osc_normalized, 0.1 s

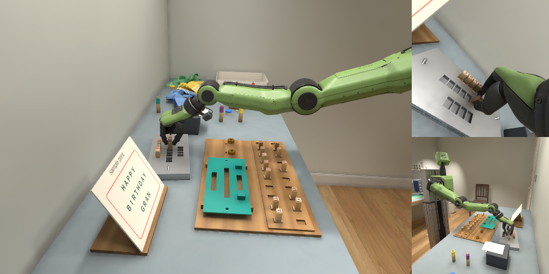R 801 -191 46, 15 -18 -97, 98 18 12, 4, tips 15 33 124, 16 58 126, 7 45 62, -11 43 55. Base. Camera 581 677 482, 10 -90 -42, -99 -12 3

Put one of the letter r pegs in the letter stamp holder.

[0.000, 0.000, 0.038, 0.000, 0.000, 0.000, 0.85, -0.001, -0.011, 0.000, -0.007, 0.011, 0.001, 0.000, 0.000, 0.000, 0.000, 0.000, 0.000, 0.000, 0.000, 0.000]
